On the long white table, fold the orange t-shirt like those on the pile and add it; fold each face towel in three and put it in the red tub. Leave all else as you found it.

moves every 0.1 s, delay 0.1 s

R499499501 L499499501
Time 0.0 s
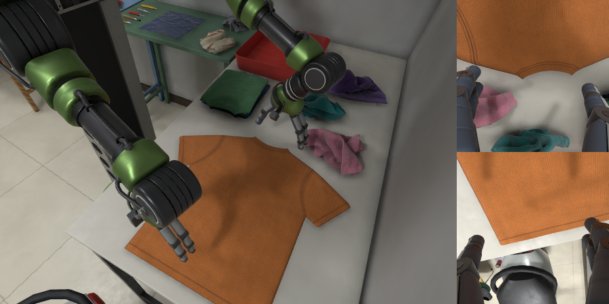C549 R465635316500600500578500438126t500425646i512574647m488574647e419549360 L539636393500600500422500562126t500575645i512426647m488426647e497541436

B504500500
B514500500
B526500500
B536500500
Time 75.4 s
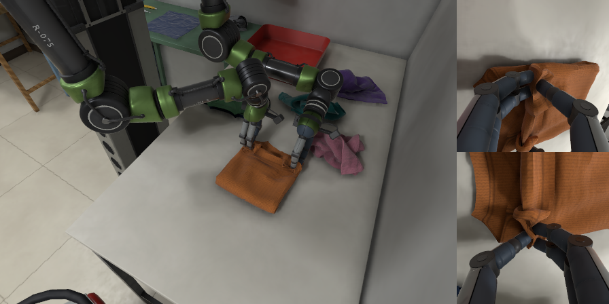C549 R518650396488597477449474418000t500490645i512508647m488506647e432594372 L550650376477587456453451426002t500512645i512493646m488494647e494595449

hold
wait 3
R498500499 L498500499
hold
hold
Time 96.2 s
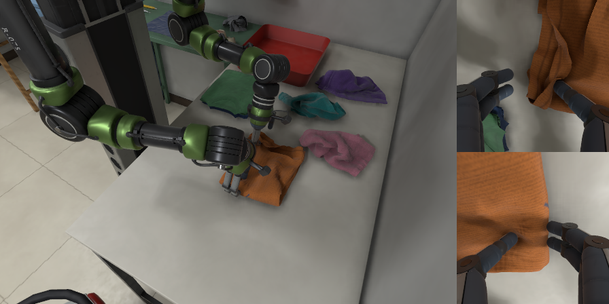C549 R509655361501600501448501415038t500470645i512526647m488526646e416595367 L529651408514595527456530416053t500536645i512467646m488467647e469593469

Ri500498499 L506500511t500496500
R498503500t500505499i500496499m500497500 L505500510
Rt500510498i500493498m500494499 L504500509t500494500
Rt500515496i500490497m500490498 L504500508t500495500
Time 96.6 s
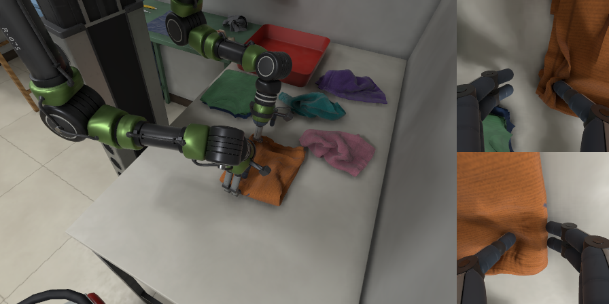C549 R509655361501600501448501415038t500469645i512524646m488525646e416595367 L531651411514595527456530416051t500535646i512467646m488467647e467593469

Ri500492498m500492498 L503499506t500496500
Rt500508499i500496500m500496500 L502500505
Rt500504500 L501500504
R498502499t500502501i500501501m500502501
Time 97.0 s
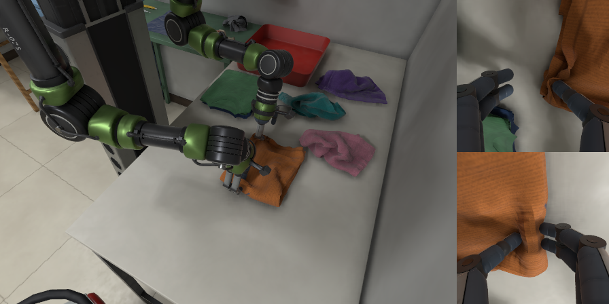C549 R509655362501600501448501415023t500477644i512517645m488517645e416595367 L532651413514595527456530416051t500535646i512467646m488467647e466593469

Rt500501501i500501501
Rt500500501m500501501 Lt500501500
Rt500500501i500501501m500501501 Lt500502500
Rt500499501 Lt500503500
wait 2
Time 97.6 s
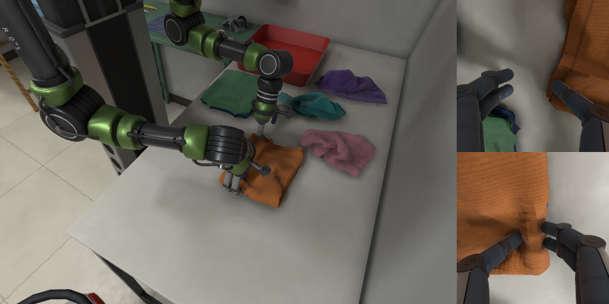C549 R509655361501600500448501415025t500477645i512519646m488520646e416595367 L532651413514595527456531416050t500534646i512467646m488467647e466593469

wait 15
Rt500499501
hold
hold
hold
hold
R498500500 L500496501t500495500i500505500m500505500
R498496500t500498500i500502500m500502500 L500493501
R498492500t500496500i500506500m500505500 L500489501500499500500t500495500m500505500
R498489500499501501500t500495500i500508500m500507500 L500487501499499500500i500501500m500502500
R499486501 L500484501t500493498i500505499m500505499
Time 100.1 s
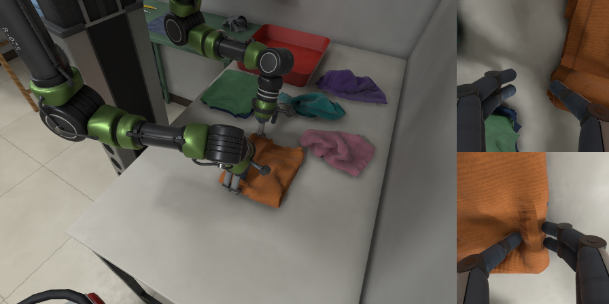C549 R508654361500600500448500415028t500476645i512521646m488521646e415595367 L532650413514595527456531416042t500530646i512471646m488471647e466593469

R498485501 L500482500499500501500t500497500i500501500m500502500
R498484501501500500500 L501480494499500501500t500501500i500501500m500501500
R496485501502499499500 L504477487498500501500t500503501
R495486501503499498500 L507477477498500501500
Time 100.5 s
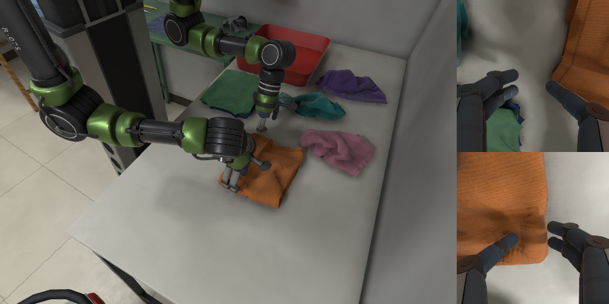C549 R508650361500600500447500415038t500472645i512527646m488527646e415595367 L532644413514596526456529415036t500526645i512473646m488474646e466593468

R494487501503498498500 L509478470498500501500
R493489501503498498500 L508484465498500501500
R493491501503498498500 L507489462498500501500
R492493502503499498500 L505493459497500501500
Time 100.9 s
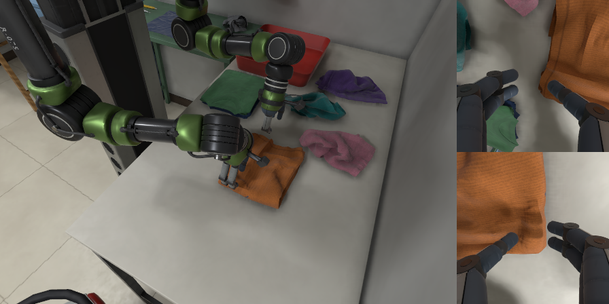C549 R507645362502600503449504414038t500472645i512527646m488527646e414595368 L535637405513596524456527415038t500528646i512473646m488473646e473594463

R491494502503499499500 L503495455
R491495503503500499500 L501497452497500501500
R490496502503499499500 L500497449498501501500
R491496502503499498500 L499498448498501502500
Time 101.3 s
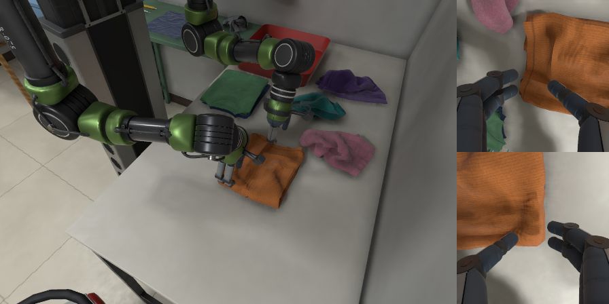C549 R504643362503600507450507414038t500472645i512527646m488527646e411595369 L537636390512597522456525414038t500528646i512473646m488473646e482595456

R490497502503499498500 L497498448498501501500
R491498502503500498500 L495499450498501501500
R491498502503500498500 L493499452498501501500
R493499502503500498500 L492501455498501501500
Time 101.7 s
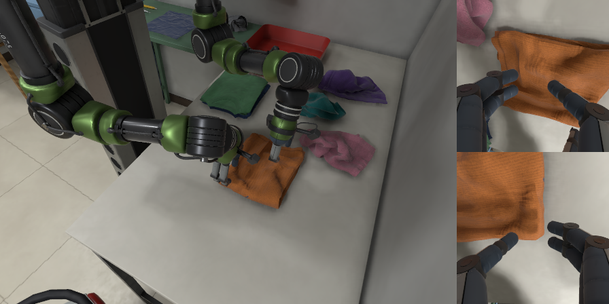C549 R501642363505599510451511414038t500472645i512527646m488527646e408595370 L536635373510597520454523414038t500528646i512473646m488473646e489595446

R493499502503500499500 L491503458498501501500
R494500502503500499500 L490507462498501501500
R495500502503500499500 L490510466
R496500501 L491511471
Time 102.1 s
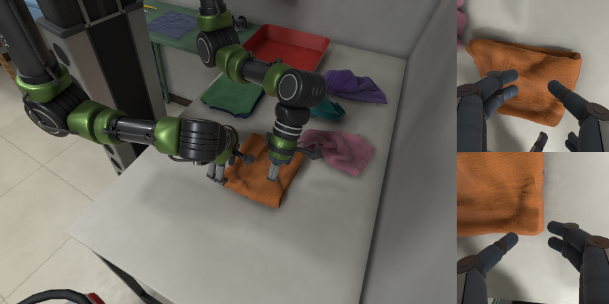C549 R499642363507599513451515414038t500472645i512527646m488527646e406595371 L534636359510598519453521414038t500528646i512473646m488473646e493593437

R497499501502500499500 L492511476499501500500
R498499501 L492509481
R498499501501500499500 L493508486
L495505491
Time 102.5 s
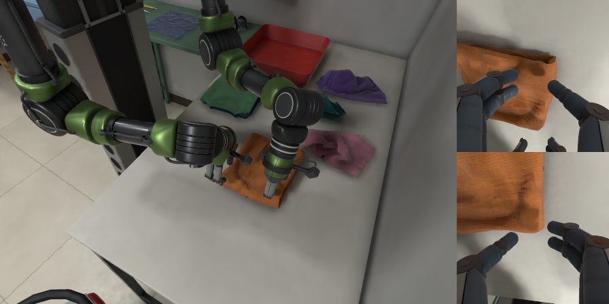C549 R498642364508598516451518415038t500472645i512527646m488527646e405595371 L531640350509598518452520415038t500528646i512473646m488473646e495592431

R499500501 L498502496499500500500
hold
hold
hold
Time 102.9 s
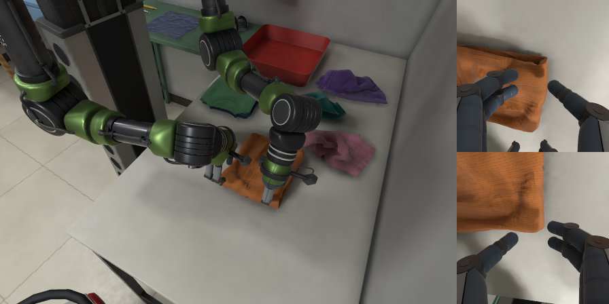C549 R498642364508598516451518415038t500472645i512527646m488527646e405595372 L530642348509598518452520415038t500528646i512473646m488473646e495591430

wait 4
R500499501
hold
hold
R500503501 L500503501
R500506501 L499506501
R500511501 L499511500
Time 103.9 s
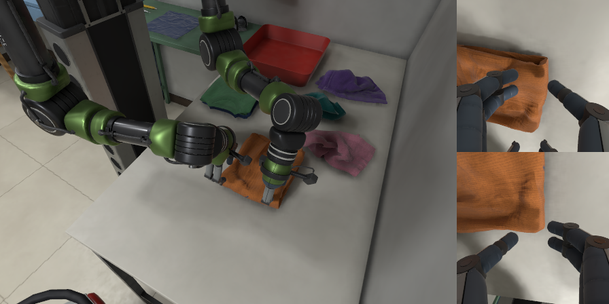C549 R498642364508598516451518415038t500472645i512527646m488527646e405595372 L530642348509598517452520414038t500528646i512473646m488473646e495591430

R500514501500499500500 L499514499
R500516501 L499517499
R500516501500499499500 L499517499499499500500
R500517501500499499500 L499517499
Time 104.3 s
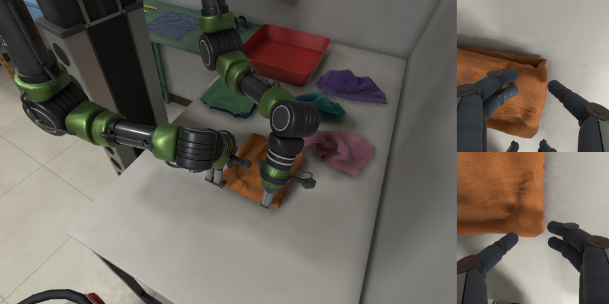C549 R498646364508598516452518414038t500472645i512527646m488527646e405595371 L530646347509598518452520414038t500528646i512473646m488473646e495591430

R500516500 L499517500
R500514500 L499515500
R501511500 L499512500
R501507501 L499507500
